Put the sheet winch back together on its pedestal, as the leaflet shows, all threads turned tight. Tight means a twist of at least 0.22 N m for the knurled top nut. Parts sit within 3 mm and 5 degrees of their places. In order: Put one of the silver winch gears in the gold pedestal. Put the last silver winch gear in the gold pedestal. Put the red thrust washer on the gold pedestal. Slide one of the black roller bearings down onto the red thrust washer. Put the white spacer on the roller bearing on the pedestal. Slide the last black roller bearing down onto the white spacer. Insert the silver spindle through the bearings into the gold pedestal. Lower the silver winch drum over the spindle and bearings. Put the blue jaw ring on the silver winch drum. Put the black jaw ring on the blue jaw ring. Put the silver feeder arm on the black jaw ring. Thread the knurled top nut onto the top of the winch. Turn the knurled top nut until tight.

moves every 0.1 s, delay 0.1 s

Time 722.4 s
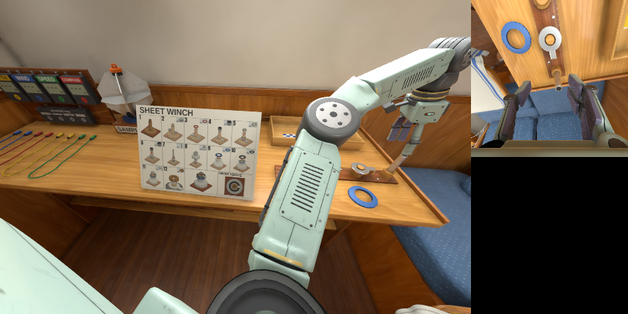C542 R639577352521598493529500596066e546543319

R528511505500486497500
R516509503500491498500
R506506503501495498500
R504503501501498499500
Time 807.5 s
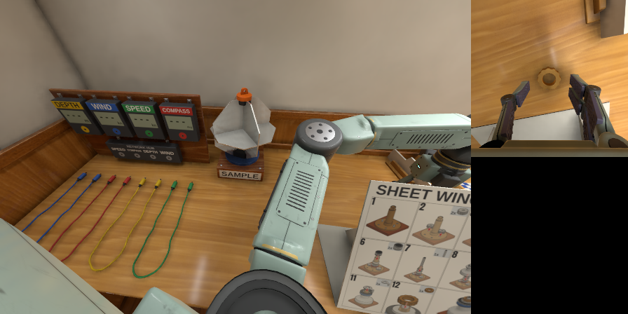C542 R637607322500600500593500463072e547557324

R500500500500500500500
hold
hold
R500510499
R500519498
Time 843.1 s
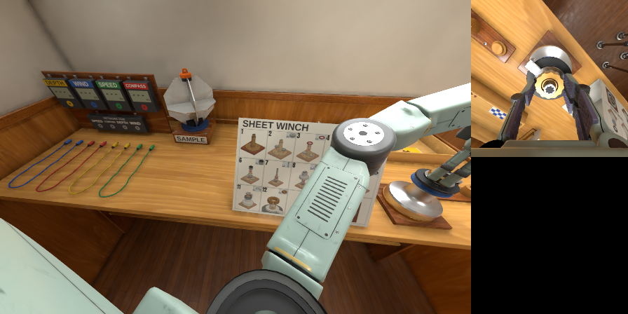C542 R646580323500600501415500448051e562550312

R501501497499555500500
R501501497499554500500
R501501497499554500500
R501501497499554500500
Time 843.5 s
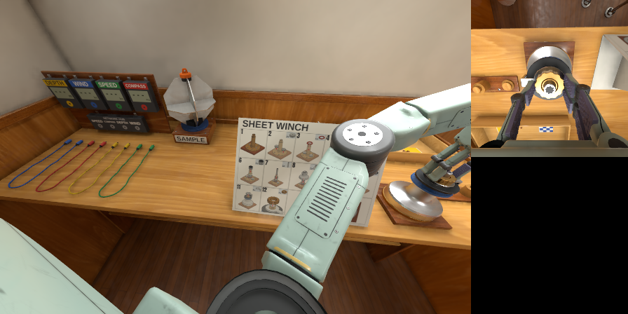C542 R646580323500600501403500522051e562551312

R500501497499554500500
R500500497500542500500
R500500498500523500500
hold
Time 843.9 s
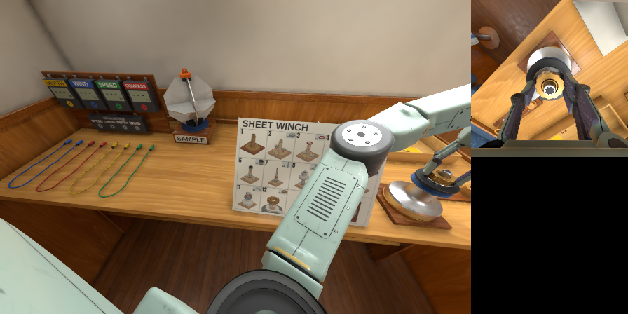C542 R646580323500600501435500576051e562551312

R501500499
hold
R501500499500502500524
hold
hold
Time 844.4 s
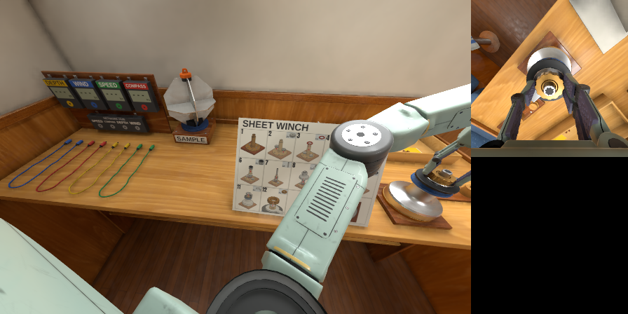C542 R646580323500600501437500577051e562551312

hold
R500500500
hold
R500493500
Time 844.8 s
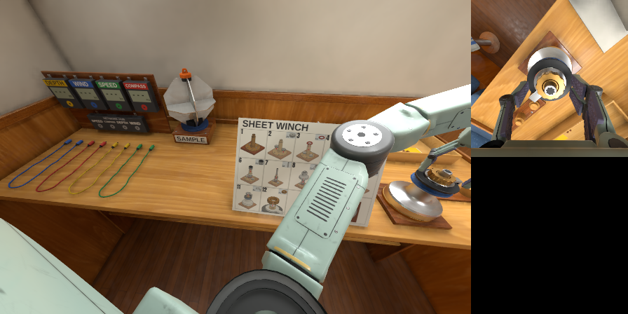C542 R646580323500600501438500578075e562551312

R500480500
R494470496
R484468489
R473471482
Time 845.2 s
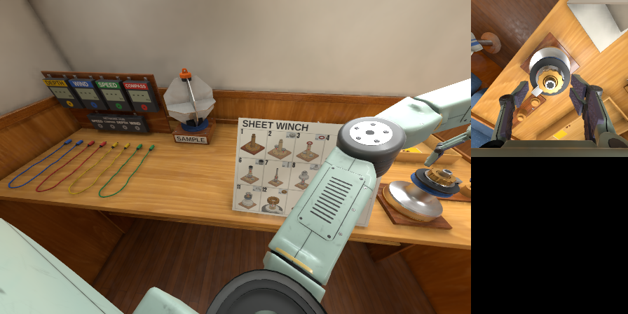C542 R645573322500600500438500578075e563548309

R463477476
R463483476
R470489481e474492512
R481494488e483493506
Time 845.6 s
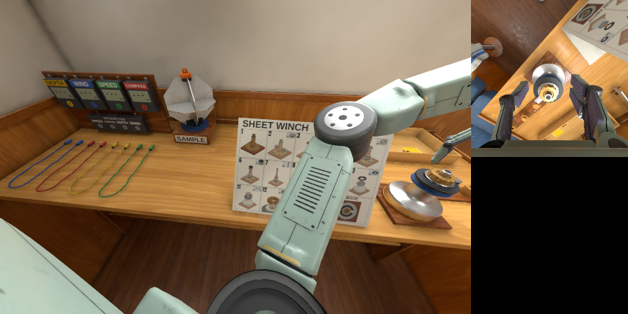C542 R633563313501600501438499578075e552543316

R492497494
hold
hold
R500501500
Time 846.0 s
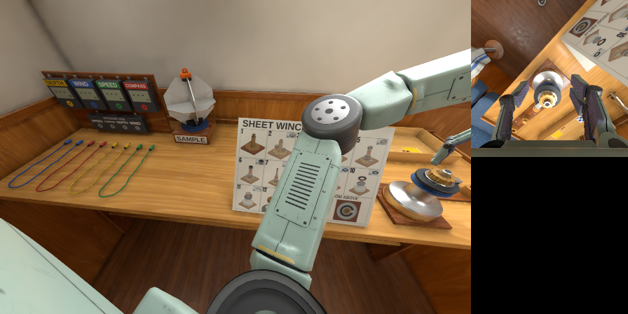C542 R628561310500600501438499578075e547541317

hold
hold
hold
hold
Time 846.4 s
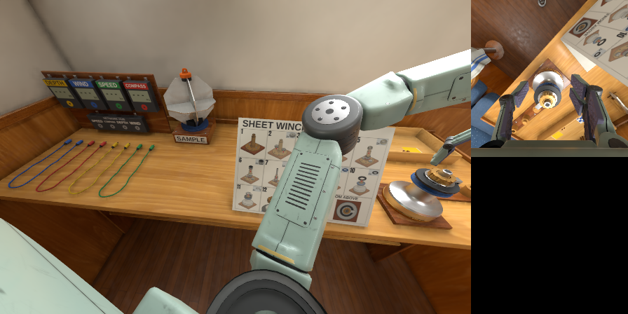C542 R628562310500600501438500578075e547541317

hold
hold
hold
hold
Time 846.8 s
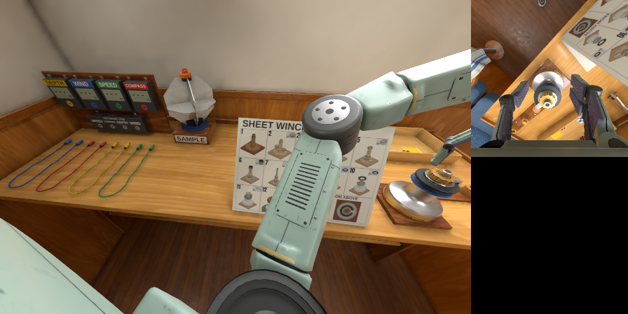C542 R628562310500600501438500578075e547541317

done
